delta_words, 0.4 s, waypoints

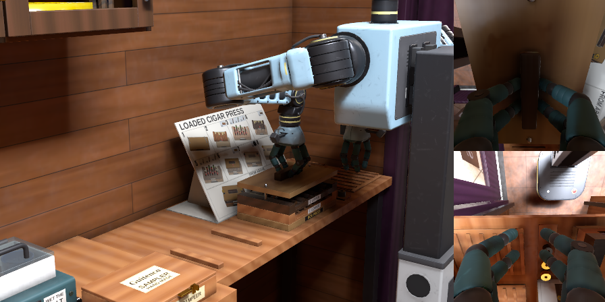R 391 526 1845, 0 100 0, -61 0 -80, 31, tips 19 -24 131, 19 23 131, -19 23 131, -19 -23 131. L 173 501 1700, 0 100 0, -80 0 60, 17, tips 19 17 128, 19 -16 128, -19 -16 128, -19 17 129. Base. Camera 617, 0 25 97, 100 1 0

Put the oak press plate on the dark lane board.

R right 0 tipaway 0 open 1t500500500i500500500m500500500r500500500 L down 8 tipnear 1 cw 1 close 15t500477489i500536476m500535477r500464476 B500500500
